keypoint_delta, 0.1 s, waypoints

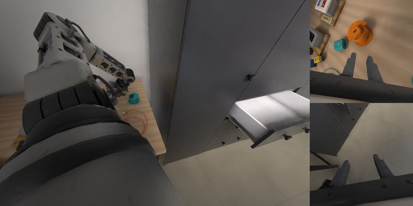R 431 351 -61, 28 85 45, 85 0 -52, 58. L -279 423 514, -68 73 4, 66 59 46, 26. Base. Head 57 42. Camera 623, 0 67 74, 100 0 0

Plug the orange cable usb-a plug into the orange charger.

R501501500498499500499499500 L521494488550526456533534517 B500500500 E495499
